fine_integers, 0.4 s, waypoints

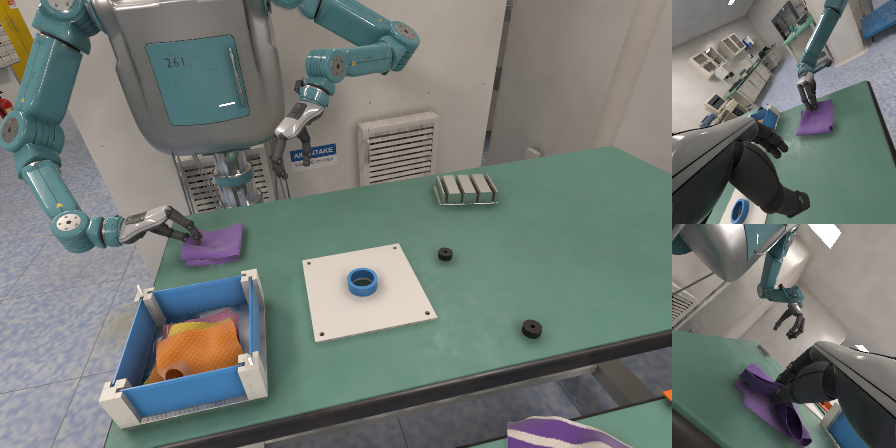R 395 -58 29, -1 67 -74, -1 74 67, 0, tips 16 42 126, 22 54 126, 5 51 127. L 345 186 142, 5 -7 -100, -65 75 -8, 62, tips 15 -8 124, 21 -85 125, 4 -86 125. Base. Camera 1102 175 503, -81 10 -57, 18 98 -8
39547,-5847,2911,213,-29281,-11250,0,1553,4188,12588,2187,5363,12636,504,5107,12668,34498,18572,14153,-10894,29176,-1232,6247,1485,-822,12411,2102,-8537,12522,432,-8600,12542,0,0,0

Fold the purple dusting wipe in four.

39545,-5848,3009,215,-29277,-11248,2659,1494,2537,12416,2103,6919,12540,390,6879,12522,34500,18572,14153,-10894,29175,-1233,6263,1499,-848,12411,2100,-8585,12522,435,-8593,12547,0,4,0
